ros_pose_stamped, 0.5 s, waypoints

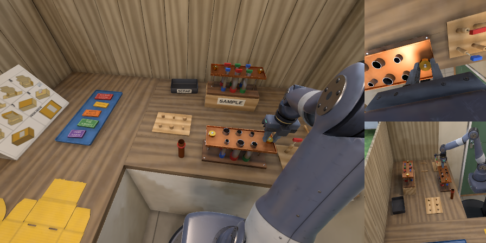R 467 -133 155, 0 0 -100, 8 -100 0, 28. Base. Camera 19 166 702, 66 11 -74, 17 -99 0
pose: {position: {x: 0.4665, y: -0.1329, z: 0.1545}, orientation: {x: -0.999, y: -0.040, z: 0.000, w: 0.000}}
gripper: {position: 0.0282}
base: {forward: 0.0000, left: 0.0000, turn_left: 0.000}

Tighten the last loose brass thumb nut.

pose: {position: {x: 0.4663, y: -0.1329, z: 0.1550}, orientation: {x: -1.000, y: 0.028, z: 0.000, w: 0.000}}
gripper: {position: 0.0202}
base: {forward: 0.0000, left: 0.0002, turn_left: 0.000}
